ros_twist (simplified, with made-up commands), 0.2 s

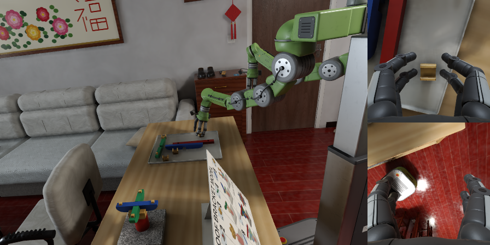R 636 41 249, 1 4 -100, 82 -58 -2, 126, tips 18 -74 147, 18 74 147, -18 74 147, -18 -74 147. L 641 428 40, 3 34 -94, 100 -8 0, 46, tips 18 31 147, 18 -31 147, -18 -31 147, -18 31 147. Base. Camera -641 800 705, 89 -20 -40, -26 -96 -12

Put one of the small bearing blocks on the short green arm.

right_twist: {linear: {x: 0.000, y: 0.000, z: 0.000}, angular: {x: 0.00, y: 0.00, z: 0.00}}
right_gripper: {position: 0.126}
right_thumb: {thumb_x: 0.000, thumb_y: 0.000, thumb_z: 0.000}
right_index: {index_x: 0.000, index_y: 0.000, index_z: 0.000}
right_middle: {middle_x: 0.000, middle_y: 0.000, middle_z: 0.000}
right_ring: {ring_x: 0.000, ring_y: 0.000, ring_z: 0.000}
left_twist: {linear: {x: 0.000, y: 0.000, z: -0.039}, angular: {x: 0.01, y: -0.02, z: 0.01}}
left_gripper: {position: 0.046}
left_thumb: {thumb_x: 0.000, thumb_y: 0.000, thumb_z: 0.000}
left_index: {index_x: 0.000, index_y: 0.000, index_z: 0.000}
left_middle: {middle_x: 0.000, middle_y: 0.000, middle_z: 0.000}
left_ring: {ring_x: 0.000, ring_y: 0.000, ring_z: 0.000}
cmd_vel: {linear: {x: 0.000, y: 0.000}, angular: {z: 0.00}}
